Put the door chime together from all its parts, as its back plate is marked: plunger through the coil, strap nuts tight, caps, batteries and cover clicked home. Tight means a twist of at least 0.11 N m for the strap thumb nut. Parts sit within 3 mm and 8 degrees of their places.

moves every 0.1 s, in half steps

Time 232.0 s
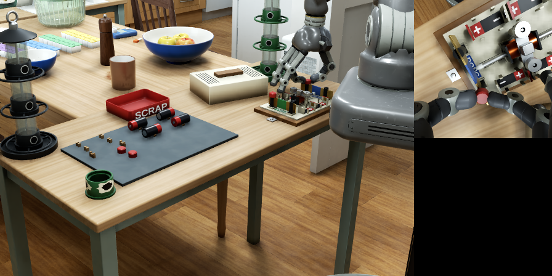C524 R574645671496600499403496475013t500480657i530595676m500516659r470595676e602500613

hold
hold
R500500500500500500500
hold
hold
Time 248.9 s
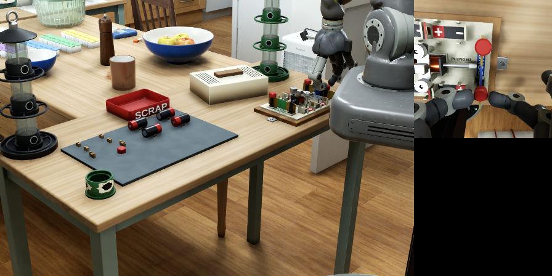C524 R587644659503600503572496569022t500474658i530598675m500519659r470598675e584493601

Rt500497500i500520488r500520488
Ri500517488m500503500r500517488
Rt500501500i500511492r500511491
Ri500507494r500507494
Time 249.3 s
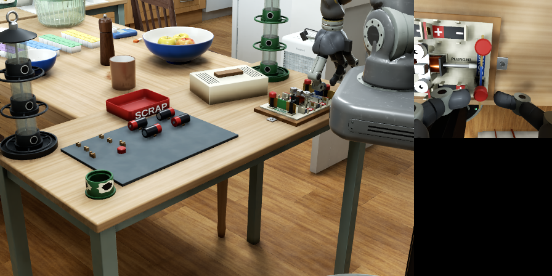C524 R587644659503600503572496569032t500470658i530619662m500525660r470618662e584493601

Rt500501500r500504497
R497488499i500502498r500503498
R496468495500498500500
R470462479500488500500
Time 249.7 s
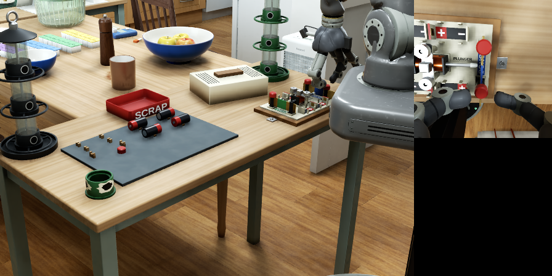C524 R587641658503600503571496570031t500471658i530624657m500526660r470625657e584491598

R432472459500474500500
R407486446499462498500
R400496441499454498500
R400500441500450500500
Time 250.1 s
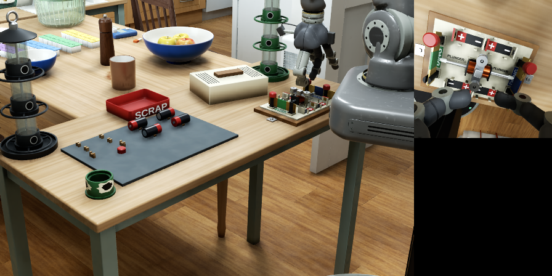C524 R569637647503600504550495587031t500471658i530624657m500526660r470625657e580487588

R400500441499448503500
R401500438498446501500
R400500441498442501500
R401500443498440501500
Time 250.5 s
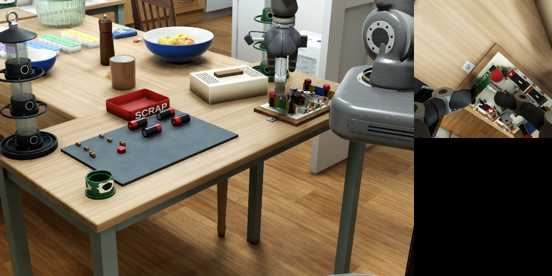C524 R546637634501600505509495599031t500471658i530624657m500526660r470625657e576487583

R401500443498438501500
R401500443499436503500
R402500442499436503500
R402500442498436501500
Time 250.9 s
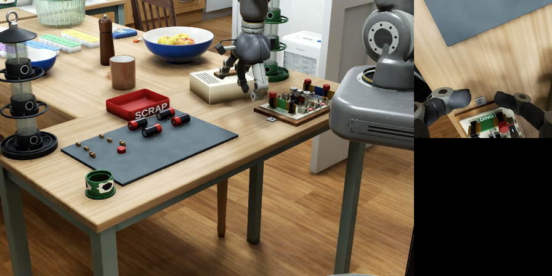C524 R524637621498600504460496592031t500471658i530624657m500526660r470625657e570488581

R403500444500436500500
R403500444501436502500
R402500442498436501500
R401500443498436501500e462522518
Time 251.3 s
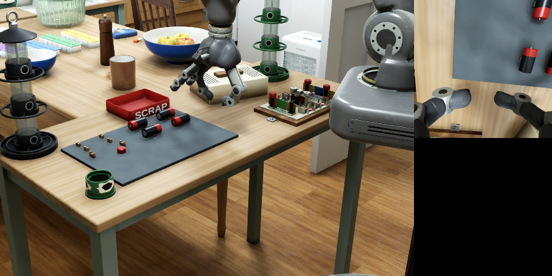C524 R502637608497600503421496561031t500471658i530624657m500526660r470625657e561491581

R401500443499436503500
R402500442499438503500
R402500442498440501500
R401502443500442500500
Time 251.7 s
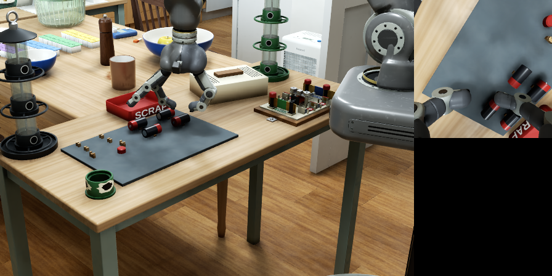C524 R480637595496600500401496516031t500471658i530624657m500526660r470625657e551497584

R399502443501444502500
R400506441499448503500
R401514440498452501500
R412528448501456502500
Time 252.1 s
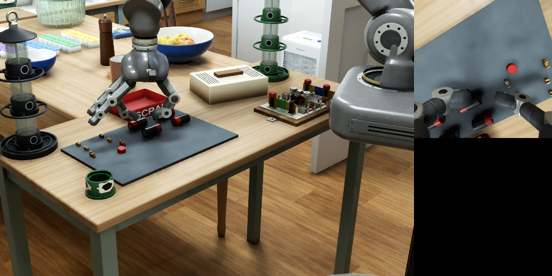C524 R457638581497600498403497475031t500471658i530624657m500526660r470625657e537508585

R428544459501464502500
R452548472499474503500
R476546487499484503500
R492530497
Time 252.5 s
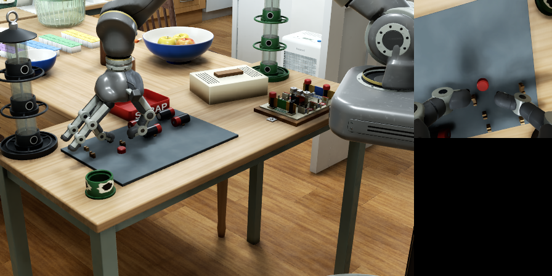C524 R445648575497600498411496454031t500471658i530624657m500526660r470625657e526519585

R500512500501498502500
R500500500
hold
hold
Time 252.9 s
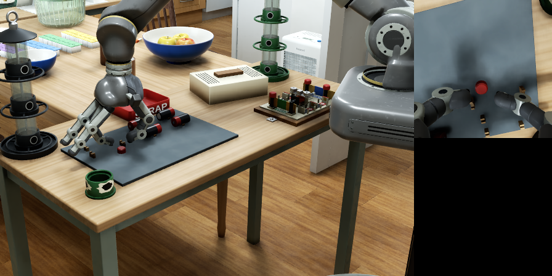C524 R445650574496600498412496453031t500471658i530624657m500526660r470625657e525520585

R503508501
R502518499
R502524499
R500524500
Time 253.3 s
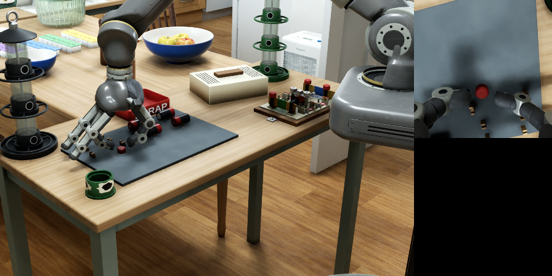C524 R445653574496600498412496453031t500471658i530624657m500526660r470625657e524522585

R500516500
hold
hold
Rt500501500m500499500
Rt500505500m500495500
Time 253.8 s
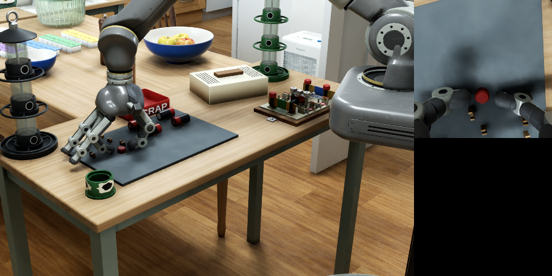C524 R445655574496600498412496453031t500471658i530624657m500526660r470625657e523523585

hold
Rt500504500m500495500
Rt500503500m500495500
Rt500503500m500495500
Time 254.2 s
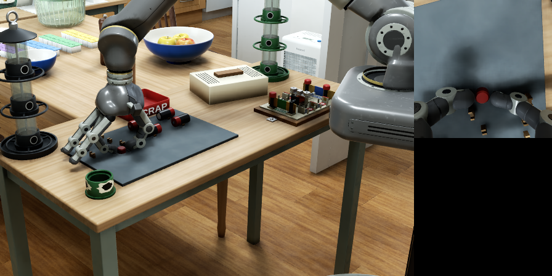C524 R445655574496600498412496453021t500476658i530624657m500521660r470625657e523523585

Rt500503500m500495500
Rt500499500m500499500
Rt500502498i500498502m500495497r500498502
Rt500506496i500493506m500490494r500494505
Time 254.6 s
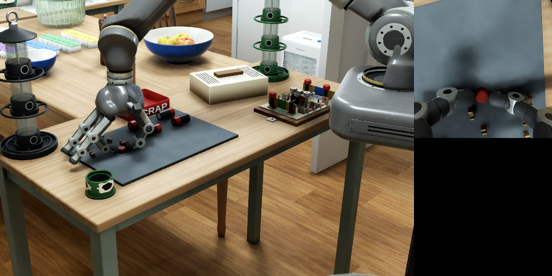C524 R445655574496600498412496453017t500477659i530624657m500518660r470625657e523523585

Rt500508495i500493506m500487493r500492507
R503486503i500492506r500492506
R509462505t500509496i500492506m500487494r500492506
R532444516498498501500i500492506r500492506
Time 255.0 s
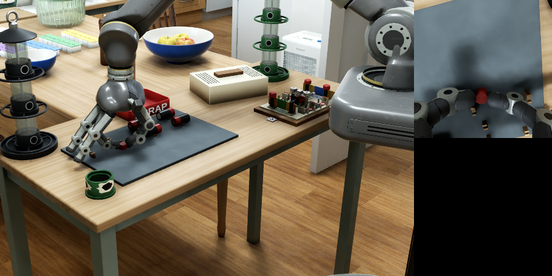C524 R446651575496600498412496453014t500478657i530615665m500516659r470615665e525520585

R564438532500496500500i500492505r500492505
R590450546500494500500i500492505r500492505
R605470550499494498500i500492505r500493504
R609486555499492498500i500492505r500493504e577454528
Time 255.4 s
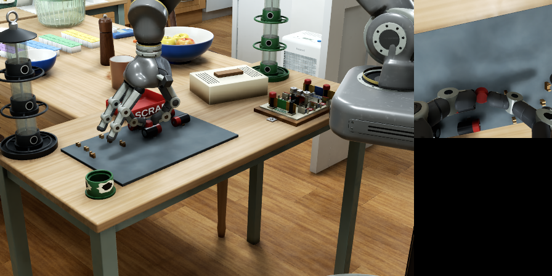C524 R465641584496600498414495450014t500479657i530605671m500516659r470606671e541506589

R609496555499492498500i500493504r500493504
R612500556499492498500
R612500556499490498500
R612500556499490498500
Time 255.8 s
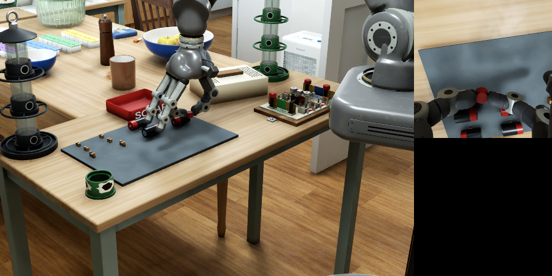C524 R489640596496600497417495444014t500479657i530599675m500516659r470599675e558497593

R611500554501490497500
R609500555501492497500
R609500555499492498500i500498500r500499500
R610500557499490498500
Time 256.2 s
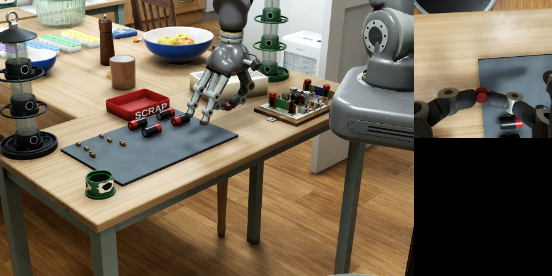C524 R514640609496600497422495438014t500479657i530598675m500516659r470598675e574492594

R612500556499492498500i500498501r500498500
R611500554501492497500i500498501r500497501
R609500553502492499500
R603500551502494499500
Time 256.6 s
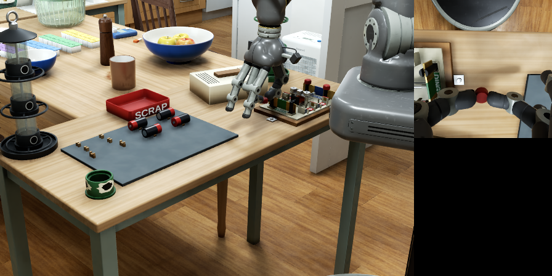C524 R539640621496600497426495433014t500479657i530595676m500516659r470596676e588489594

R595500548501496497500
R573504539499496498500
R549512524
R526512512
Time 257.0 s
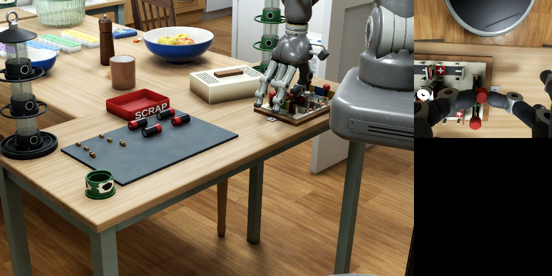C524 R556642629496600496428495431014t500479657i530595676m500516659r470595676e596489595

R509506505
hold
R498498501502500499500
hold
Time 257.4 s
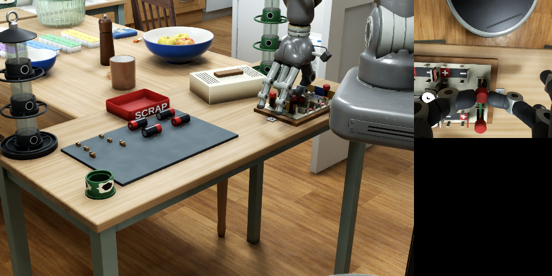C524 R557642630497600497428495431014t500479657i530595676m500516659r470595676e596489596

hold
R499502498
R497502499
R497504499
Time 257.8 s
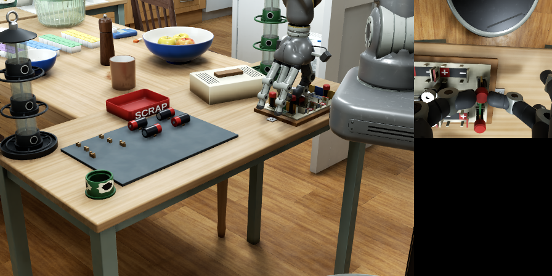C524 R557642630497600497428496431014t500479657i530595676m500516659r470595676e596489596

R498508501
R500508500
R500506500
hold
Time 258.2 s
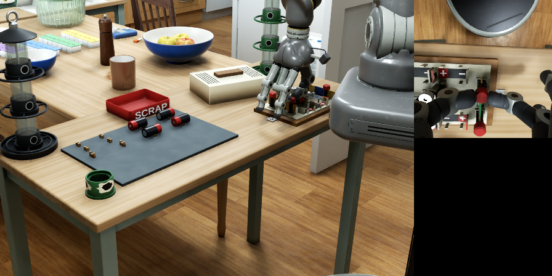C524 R556644630497600497428496431014t500479657i530595676m500516659r470595676e595490597

hold
R500500500
R500502500t500513493i500502499m500479488r500502499
R500504500t500518490m500473482r500501499
R500508500i500501500
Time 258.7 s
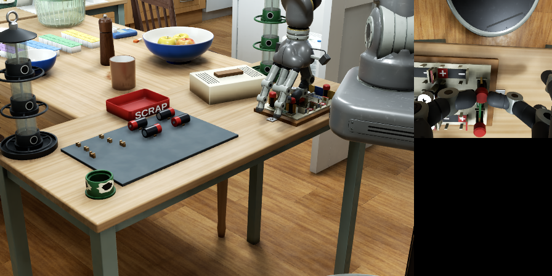C524 R556644630497600497428496431013t500479657i530596676m500516659r470596675e595490598

R500514500t500519490i500499500m500472482r500499500
R499516498r500499501
R501520497
hold
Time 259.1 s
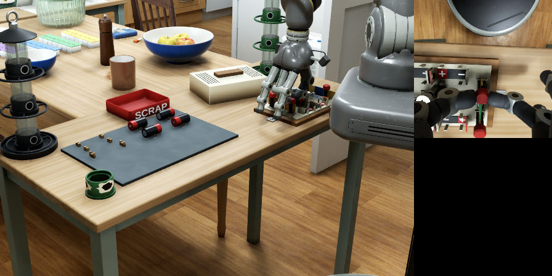C524 R556645630497600497428496431014t500479657i530595676m500516659r470595676e595491599

hold
R499508498
R499502498
R500502500
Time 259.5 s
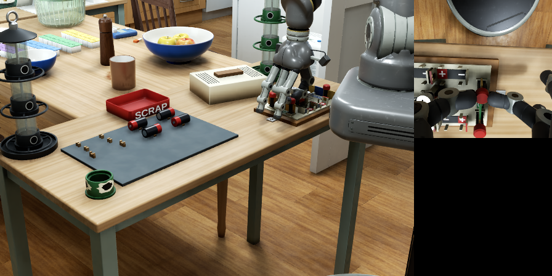C524 R556645630497600497428496431013t500479657i530595676m500516659r470595676e595490598

hold
hold
hold
hold
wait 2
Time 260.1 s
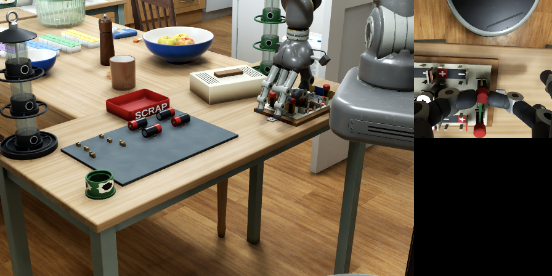C524 R556645630497600497428496431013t500480657i530595676m500516659r470595676e595490598

hold
hold
hold
hold
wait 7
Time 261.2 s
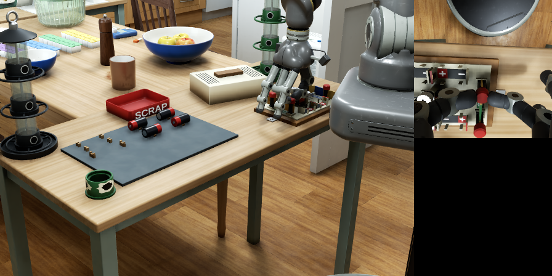C524 R556645630497600497428496431013t500480657i530595676m500516659r470595676e595490598

hold
hold
hold
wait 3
R500500500
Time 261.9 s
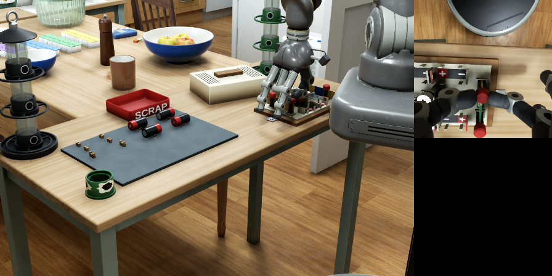C524 R556645630497600497428496431013t500480657i530595676m500516659r470595676e595490598

hold
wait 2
R500500500
hold
hold
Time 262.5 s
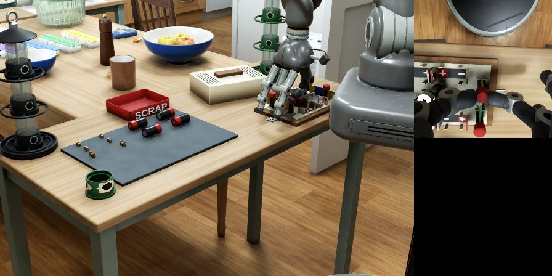C524 R556644630497600497428496431013t500480658i530595676m500516660r470595676e595490598

hold
Rt500513492m500479487
Rt500504498m500493497
Rt500499500m500501500
Rt500497500m500502500
Rt500496500m500503500
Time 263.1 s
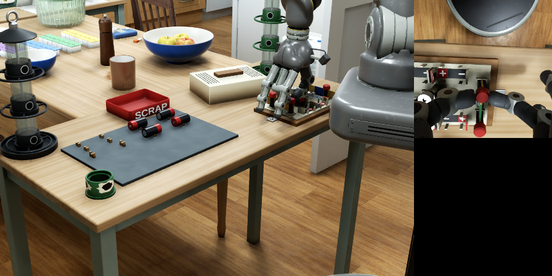C524 R556644630497600497428496431017t500478658i530595676m500518660r470595676e595490598

Rt500495500i500502499m500505500r500502499
Rt500493500i500514493m500508500r500515492
Rt500496500i500517491m500506500r500517491
Rt500499500i500520488m500503500r500516490
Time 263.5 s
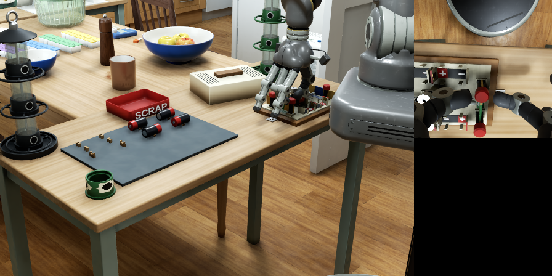C524 R556645630497600497428496431029t500472658i530606670m500525660r470607670e595490598

Ri500517488r500515489
R500494500i500512491r500513490
R495474498i500507494
R488456497501500497500r500504496
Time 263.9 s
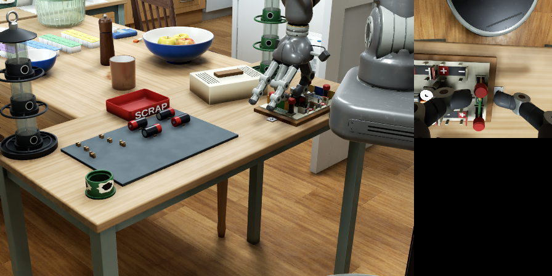C524 R556641630497600497428496431029t500473658i530623658m500525660r470623658e596489595

R468456493505500496500
R454466491505500496500i500501499r500501499
R469482495503500497500
hold
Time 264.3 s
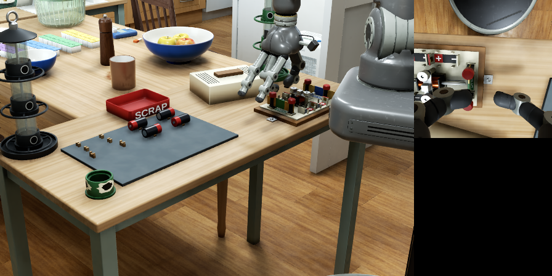C524 R549634628500600500428500431029t500473658i530624657m500525660r470625657e592486588

R502500499
hold
Rt500499501
R500500500t500491509m500509508
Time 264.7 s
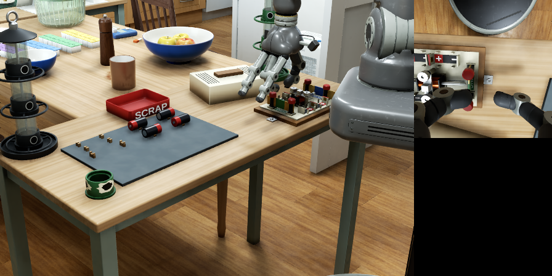C524 R549634628500600500428500431030t500472658i530624657m500525661r470624657e592486588

Rt500471519m500530518
Rt500452519m500546518
Rt500448510m500549509
Rt500464501
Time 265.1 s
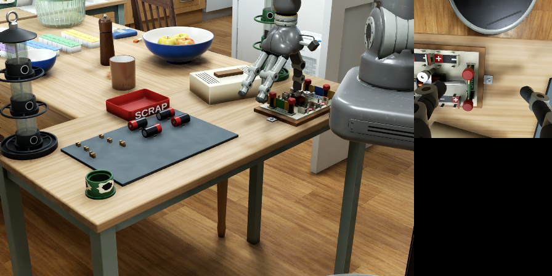C524 R549634628500600500428500431118t500429680i530624657m500571681r470624657e592486588

Rt500478496m500520497
Rm500509498
hold
R500496500t500503499m500495500
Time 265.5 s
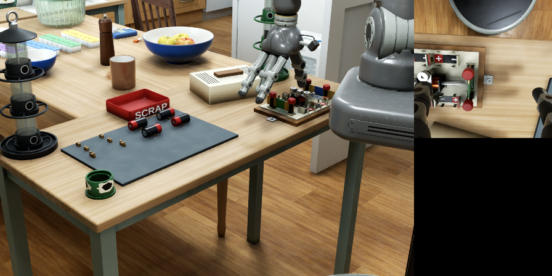C524 R549634628500600500428500431152t500408676i530624657m500590678r470624657e592486588

R497488499t500511500m500488500
R490480498500502500500t500511500m500488500
R473478495500510500500t500510499m500489499
R455482492498520501500t500508499m500489499
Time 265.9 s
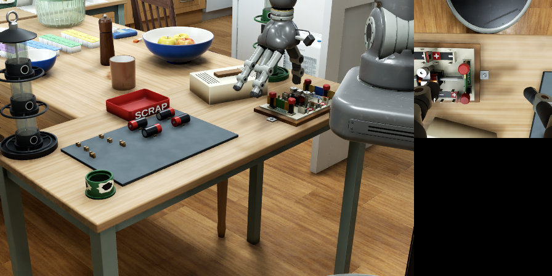C524 R545630628500600500424500435129t500421676i530624657m500574678r470624657e592485585

R439490491498530501500t500507500m500489500
R431498488498538501500t500507500m500487500
R428500487499542503500t500507500m500487501
R428500487499544503500t500508499m500488500
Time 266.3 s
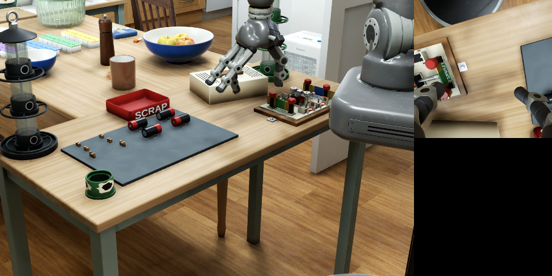C524 R531629625499600499410499456108t500428676i530624657m500560678r470624657e586487588

R430500486499546503500t500508500m500488500
R432500487500546504500t500509500m500488500
R432500487500548504500t500509500m500488500
R432500487500550504500t500510500m500488500
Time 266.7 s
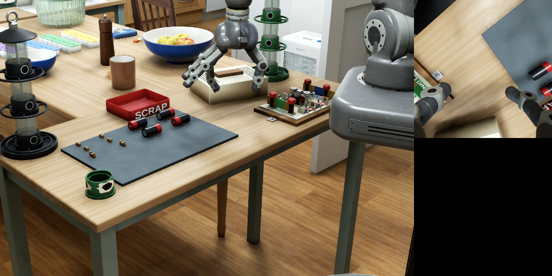C524 R516629622497600500400497492085t500438676i530624657m500546678r470624657e578489590

R431500488500550504500t500510500m500488500
R432500486500548504500t500510500m500488500
R432502486502548504500t500509500m500489500
R431506488502548504500t500511500m500495500
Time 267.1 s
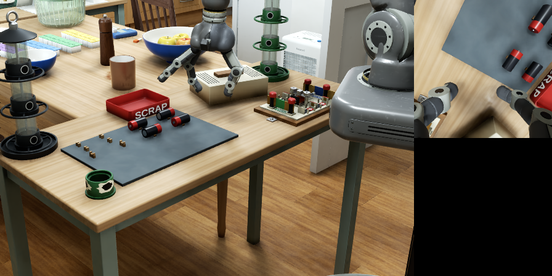C524 R498630619495600502406494535057t500450676i530624657m500530678r470624657e568492590

R431512488502546504500t500512500m500496500
R434518486502542504500t500512500
R441524488502536504500t500512500
R449530490502532504500
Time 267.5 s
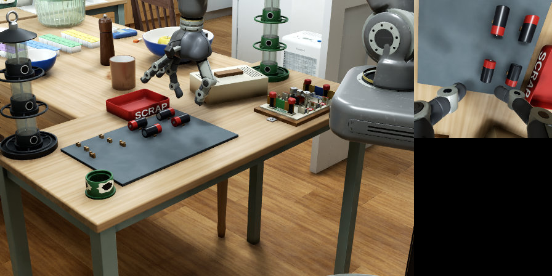C524 R484635617494600504422493562041t500463676i530624657m500528678r470624657e557496589

R464534495501524502500t500508498i500497502m500487496r500497502e461524507
R480534496501518502500t500504500i500501500m500499500r500501500e470520507
R490528498501512502500t500507498i500499501m500493498r500499501e479514503
R497520497t500503501i500502499m500506502r500502499e487510501
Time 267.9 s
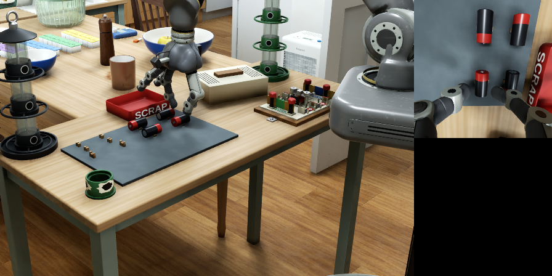C524 R480641616494600506430492571030t500469675i530624657m500522677r470624658e549501590

R500510500t500501500e496504502
hold
hold
hold
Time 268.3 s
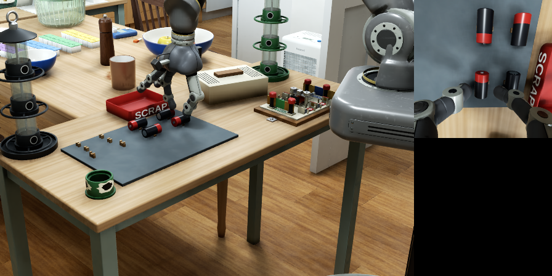C524 R480642616494600506430492571033t500470676i530625657m500527678r470625657e549502591

R499516498500502500500
R499532498
R498536501503502501500
R501530502
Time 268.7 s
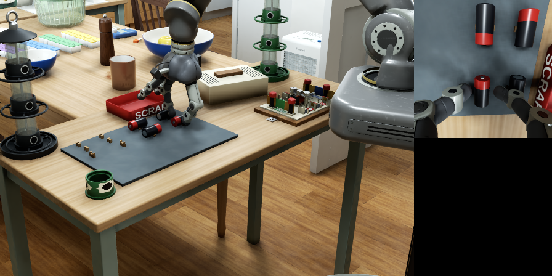C524 R479648616494600506431491572033t500470676i530625657m500527678r470625657e545504591

R502516499500500500500
R500504500
hold
hold
Rt500503500m500495500
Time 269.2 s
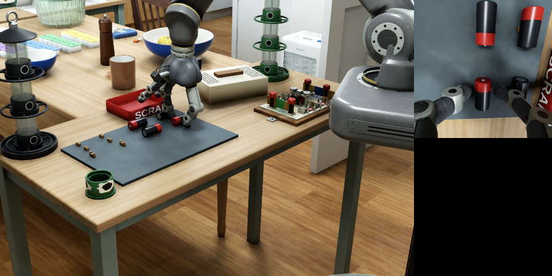C524 R480650616494600506431491572033t500470676i530625657m500527678r470625657e544505592

Rt500504500
Rm500494500
Rt500504501m500494500
Rt500504501m500494500
